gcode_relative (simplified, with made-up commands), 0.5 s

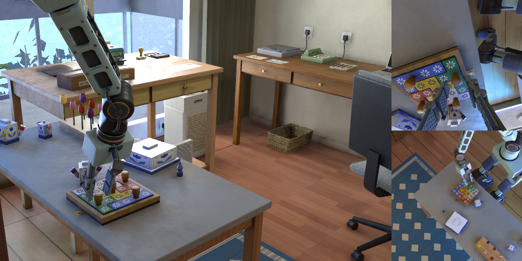R 380 -8 68, -6 40 -91, -99 -14 0, 37. Camera 68 -995 602, 48 81 -35, 86 -50 2

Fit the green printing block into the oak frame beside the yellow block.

G91 G1 X5.0 Y-36.9 Z72.0
